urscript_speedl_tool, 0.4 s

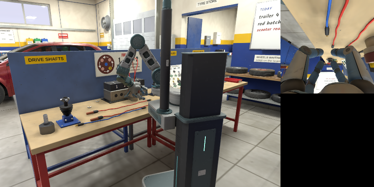R 20 384 1371, 59 68 44, -4 -52 85, 38, tips 0 -28 158, 28 0 157, 0 28 158, -28 0 157. Base. Camera 500, 0 26 97, 100 1 0

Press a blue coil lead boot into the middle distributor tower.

speedl(in_tool([0.036, -0.021, 0.034, 0.03, -0.05, 0.03]), a=5)
rq_move(195)
set_thumb([0.000, 0.000, 0.000])
set_index([0.000, 0.000, 0.000])
set_middle([0.000, 0.000, 0.000])
set_ring([0.000, 0.000, 0.000])
set_base([0.000, 0.000, 0.000])
